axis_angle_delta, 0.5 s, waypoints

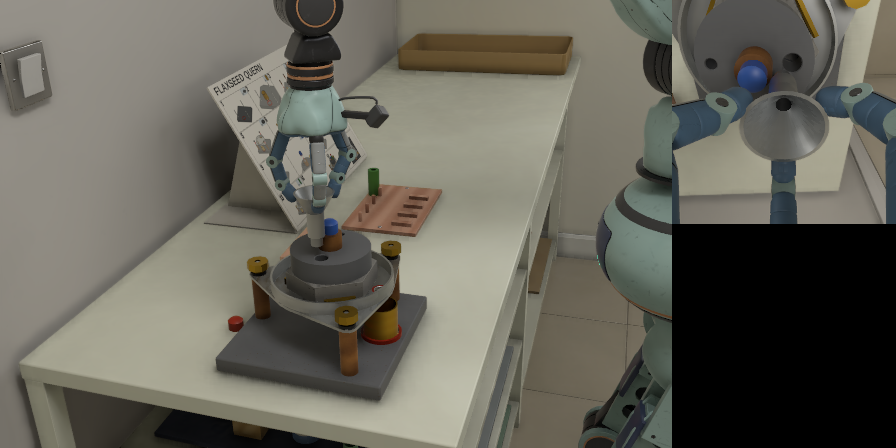R 469 345 248, 2 3 -100, 51 86 3, 46, tips 0 -31 146, 27 16 146, -27 15 146. Base. Camera 87 1248 647, 33 -85 -41, -94 -34 -5

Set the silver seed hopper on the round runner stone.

position: -1.0 0.8 -0.6; rotation: 0.00 1.00 -0.05 0.2; gripper: 3.1; thumb: 0.0 0.2 -0.1; index: -0.2 -0.1 0.0; middle: 0.3 -0.2 0.0
base: 0.0 0.0 0.0
